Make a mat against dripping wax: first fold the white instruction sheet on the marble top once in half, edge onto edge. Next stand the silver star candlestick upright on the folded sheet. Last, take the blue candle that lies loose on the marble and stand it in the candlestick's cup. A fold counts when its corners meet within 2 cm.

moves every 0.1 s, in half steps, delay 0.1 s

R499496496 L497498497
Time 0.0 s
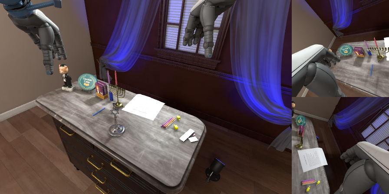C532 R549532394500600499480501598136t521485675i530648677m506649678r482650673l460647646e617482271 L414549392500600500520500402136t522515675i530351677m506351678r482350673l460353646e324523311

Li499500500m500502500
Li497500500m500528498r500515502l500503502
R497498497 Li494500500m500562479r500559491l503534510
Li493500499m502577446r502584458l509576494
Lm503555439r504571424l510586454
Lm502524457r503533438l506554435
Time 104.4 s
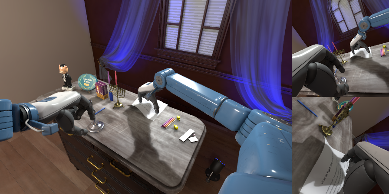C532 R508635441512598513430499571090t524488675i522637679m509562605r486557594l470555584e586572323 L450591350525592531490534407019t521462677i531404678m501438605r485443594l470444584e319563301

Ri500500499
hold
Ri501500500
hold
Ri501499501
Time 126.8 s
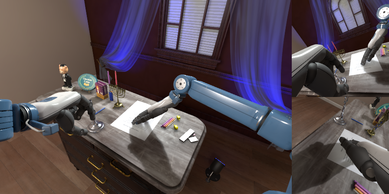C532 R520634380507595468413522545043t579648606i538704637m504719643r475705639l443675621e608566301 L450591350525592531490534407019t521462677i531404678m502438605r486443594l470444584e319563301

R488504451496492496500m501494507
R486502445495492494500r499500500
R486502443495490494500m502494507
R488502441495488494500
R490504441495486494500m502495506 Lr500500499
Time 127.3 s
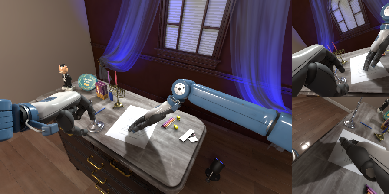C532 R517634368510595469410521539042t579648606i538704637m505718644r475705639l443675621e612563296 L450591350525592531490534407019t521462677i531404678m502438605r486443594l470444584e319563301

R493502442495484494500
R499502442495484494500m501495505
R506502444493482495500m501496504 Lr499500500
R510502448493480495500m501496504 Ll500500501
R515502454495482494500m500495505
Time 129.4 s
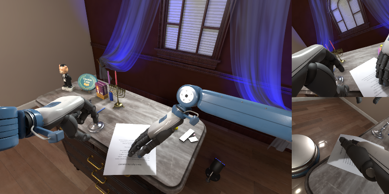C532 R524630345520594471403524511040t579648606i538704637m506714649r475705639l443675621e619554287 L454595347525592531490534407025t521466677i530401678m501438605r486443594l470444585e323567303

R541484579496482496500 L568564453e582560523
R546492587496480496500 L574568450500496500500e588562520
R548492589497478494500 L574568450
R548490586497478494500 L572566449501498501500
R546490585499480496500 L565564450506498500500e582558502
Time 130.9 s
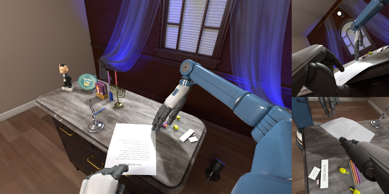C532 R552628394535591477408528471042t579648606i538704637m506717645r475705639l443675621e594566319 L483635324525562574496577437025t521466677i531401678m501438605r485443594l470444585e357614289

L498526491523500498500e498528464
L498520491517500498500e497524470
L497508494510500499500e498512486
Lr501500500
hold
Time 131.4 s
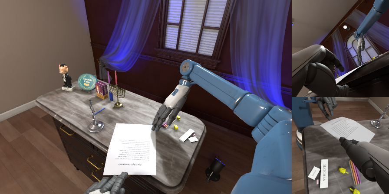C532 R552628394535591478409528471042t579648606i538704637m506717645r475705639l443675621e594566319 L483640322526546585497588453025t521466677i531401678m501438605r485443594l470444585e357620282

hold
hold
R499498499
R499506501500498500500
R499514501500496500500
R500516500
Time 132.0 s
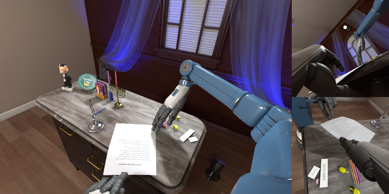C532 R552630395535591478409528470042t579648606i538704637m506717645r475705639l443675621e593567319 L483640323526546585497588453025t521466677i531401678m501438605r486443594l470444585e357620282

R500510500501496499500
hold
hold
Rm499499501 Lr499500500
hold
R500500497499500496500
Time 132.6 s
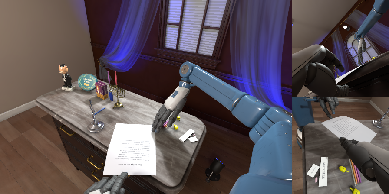C532 R552631395535591479409527468042t579648606i538704637m507718644r475706638l443675621e593567319 L483640323526546585497588453025t521466677i531401678m501438605r485443594l470444585e357620282

R500502497m498499501
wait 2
R499502496
hold
Rm498499502
R500502497
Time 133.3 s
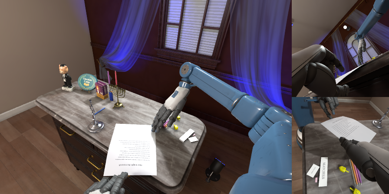C532 R552632395534591478409526468042t579648606i538704637m507718644r475706638l443675621e592567319 L483640323526546585497588453025t521466677i531401678m501438605r485443594l470444585e357620282

Rm498498502
Rr500499501
hold
Rr500498501 Lr501500500
R500502497 L500498500
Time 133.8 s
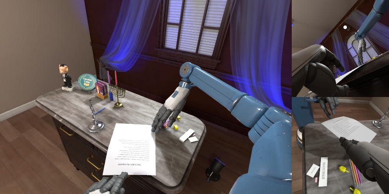C532 R552632395534591478409526468042t579648606i538704637m506718644r475706638l443675621e592568319 L483640323526546585497588453025t521466677i531401678m501438605r485443594l470444585e357620282

Rr499498502 L506494513
R500502497m498497503r499499501 L510490529500498500500
R500504497r499499502 L511488539500496500500
L506490537e503500500
Rm497497504r499498503 L501492534e494508487
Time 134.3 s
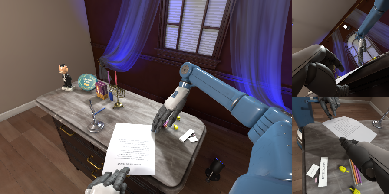C532 R552632395534592478409526468042t579648606i538704637m507718644r475706638l443675621e592568319 L485639329524546585498588453025t521466677i531400678m501438605r486443594l470444585e359620283

L498494528e492506488
L498496515
hold
hold
hold
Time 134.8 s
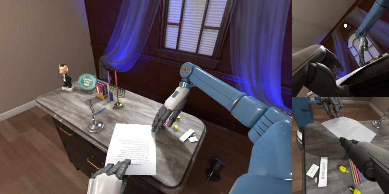C532 R552632395533592478409525468042t579648606i538704637m506718645r475706638l443675621e592568319 L485638334524546585498588453025t521466677i531400678m501438605r486443594l470444585e357620281

Lt500496500i498498500m500500501r499500500
Lt500494500i498499500
hold
Lt500495500
Lt500495500
Lr501500499
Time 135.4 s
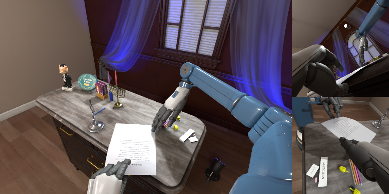C532 R552632395533592478409525468042t579648606i538704637m506718645r475706638l443675621e592568319 L485638334524546585498588453020t521460677i530399678m502438605r485443594l470444585e357620281

Lt500496500i499496500
Rr499499502 Lt500496500
Lt500496500i500496500
Lt500496500i500496500
Rr499497503 Lt500496500i498496500m501500500
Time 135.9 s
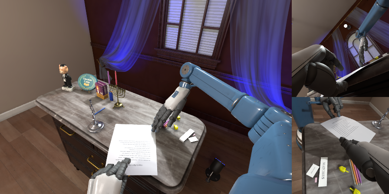C532 R552632395533592478409525468042t579648606i538704637m506718645r475706639l443675621e592568319 L485638334524546585498588453015t521452677i530394678m502438605r486443594l470444585e357620281

Lt500496500i497496500m502500500
Lt500496500i496497500m503500500
Rr499499500 Lt500496500i497498500m503500500
Rr499499501 Lt500496500i497498500m503500500
Rm498498502 Lt500496500
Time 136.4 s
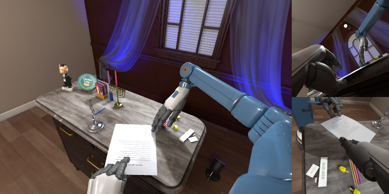C532 R552632395533592478409525468042t579648606i538704637m506718645r475706638l443675621e592568319 L485638334524546585498588453011t521446677i525389678m505439605r486443594l470444585e357620281

Lt500496500i498499500
Lt500496500m501500500
Lt500496500
Lt500496500i499500500
Lt500496500m501500500
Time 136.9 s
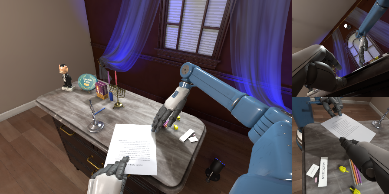C532 R552632395533592478409525468042t579648606i538704637m506718645r475706638l443675621e592568319 L485638334524546585498588453006t522440677i523388678m507439605r486443594l470444585e357620281

Lt500498500
Lt500494497i499508499m501500499r500500499l500500499
Lt499499500i499501500m501500500r501500500l500501500
Lt499500500i499503500r500500501l501500500
Li500504500r500500501l501500500
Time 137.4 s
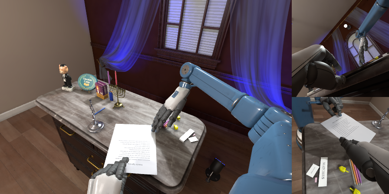C532 R552632395533592478409525468042t579648606i538704637m506718645r475706638l443675621e592568319 L485638334524546585498588453000t521436676i521391678m509439605r486443594l470445584e357620281

Rr500498501
Li500505500
Li500505500
Rr500497503 Li500505500
Rm498497503r500497504 Li500505500
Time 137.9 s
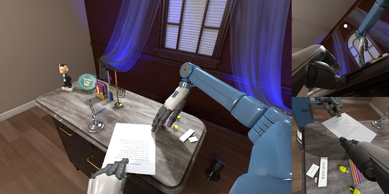C532 R552632395533592478409525468042t579648606i538704637m506718645r475705638l443675621e592568319 L485638334524546585498588453000t521436676i521397678m509439605r486443594l470445584e357620281

Li500505500
Rr500497504 Li499505500
Rr499498502 Lt500501500i499505500
Rr499499502 Li500505500
Rr499499501 Li500506500
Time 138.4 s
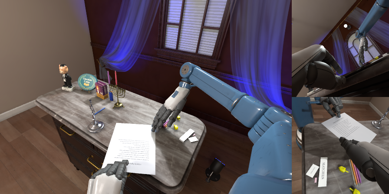C532 R552632395533592478409525468042t579648606i538704637m506717645r475705639l443675621e592568319 L485638334524546585498588453000t521437676i521405678m509439605r486443594l470445584e357620281

Rr499499501 Lt500502500i500506500
Rm497498503r499499501 Li500506500
Li501506500
Lt500502500i501506500
Rm498498503 Li501506500
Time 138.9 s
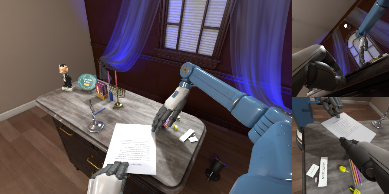C532 R552632395533592478409525468042t579648606i538704637m506718645r475706638l443675621e592568319 L485638334524546585498588453000t521439676i522414678m509439605r486443594l470445584e357620281

Lt500502500i500506500
Rm498499502 Li500506500
Rm498499501 L499496499t500501500i500506500
Lt500501500i501507499
Rm498497503 L499494499i501508499
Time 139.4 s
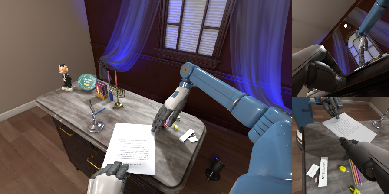C532 R552632395533592478409525468042t579648606i538704637m506718645r475706638l443675621e592568319 L485638334524546585498588453000t521442677i523421679m509439605r486443594l470445584e357620281

Rm498499501 L499494499i501508499
Rm498499500 L499492499
Rm498500499 L499492499t501487496i502512496m500500499r500500498l500500499
Rm498500499r499500500 L499492499t502476492i504522492m500500496r500500496l500500496
Rm498500498 L499494499t503467487i506530487m500501495r500500496l501500496
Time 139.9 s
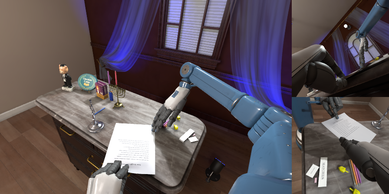C532 R552632395533592478408525468041t579648606i538704637m506717647r475705639l443675621e592568319 L485637334524546585498588453000t522446678i524427678m509439605r486443593l470445584e357620282

Rm498500498 L499492499t503466487i506530487m500500495r500500496l501499496
Rm498501497 L499492499m500500495r500500496l501499496
Rm498502495 L499492496m500500495r500500496
Rm498504493r500501500 L499494496m500500496r500499496l500499497
Rm498506489 Lm500500496r500499496l500499497
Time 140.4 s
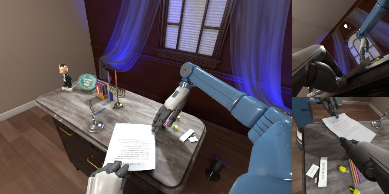C532 R552632395533592478409525468042t579648606i538704637m506719644r474706638l443675621e592568319 L485635334524546585498588453000t522445678i523426679m509439596r486443586l470443578e357620282

Rm499502496r500499501 Lm500500496r500499496l500499497
Rm501498503r499500500 Lm500499496r499499496l500499497
R499502496 Li506531486m500499497r499499497
Rm502496506r498499501 Lm500498498r499498498l500499498
R499504496m501497505 L499498499m500498498l500499499
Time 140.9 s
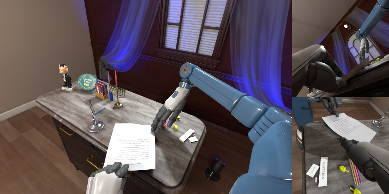C532 R552632395534592478409526468043t579648606i538704637m505720641r476709635l443675621e592568319 L485635334524546585498588453000t522444678i523426679m509438590r486442581l469442573e357620282

Rm501499502 Lr500498499
Rm501498504r498497503 Lr500498499
Rm501496505r498495505
hold
Rm501498502r498494505
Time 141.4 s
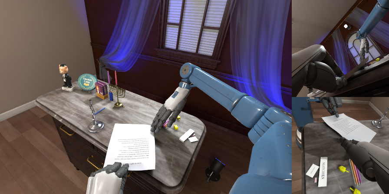C532 R552633395533592478409525469043t579648606i538704637m506720642r476708636l443675621e592568319 L485635334524546585498588453000t522444677i523426679m509436589r486439580l469441572e357620282

Rm501496504r497495505
Rm501496505r497495506
Rm501495505r497494506
hold
Rm501496505r497495505
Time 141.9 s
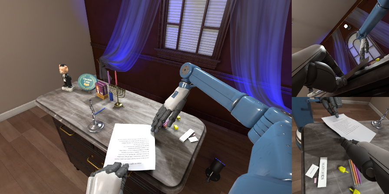C532 R551632395533592478408525468042t579648606i538704637m506718645r476705639l443675621e592568319 L485635334524546585498588453000t522444677i523426679m509436589r486439580l469441572e357620282

Rr497498503
Rm501497504
Rm501497503r496497504
R502504496m501498502
Rm501497503
